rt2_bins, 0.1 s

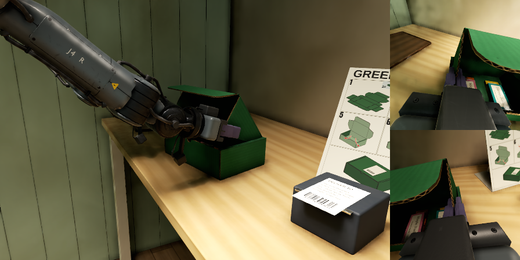R 411 -152 113, 94 15 -31, 16 -99 0, 7. L 376 69 112, 94 15 -31, 15 -99 0, 6. Base. Camera -12 -736 322, 46 85 -28, 88 -48 0

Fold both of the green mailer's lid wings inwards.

0 128 128 127 128 128 128 245 128 128 127 128 128 128 243 128 128 128
